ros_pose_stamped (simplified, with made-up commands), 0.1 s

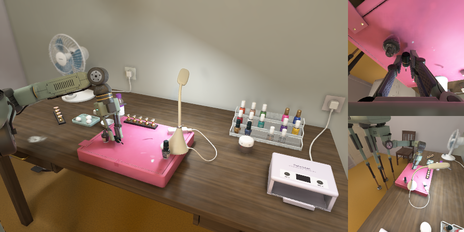R 614 -91 87, -15 -30 -94, 89 -45 0, 19. Camera -56 -601 593, 83 31 -45, 36 -93 2
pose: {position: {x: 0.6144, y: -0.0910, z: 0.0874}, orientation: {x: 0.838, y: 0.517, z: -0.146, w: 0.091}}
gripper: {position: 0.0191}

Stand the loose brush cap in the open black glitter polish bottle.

pose: {position: {x: 0.6144, y: -0.0903, z: 0.1118}, orientation: {x: 0.845, y: 0.506, z: -0.143, w: 0.097}}
gripper: {position: 0.0125}
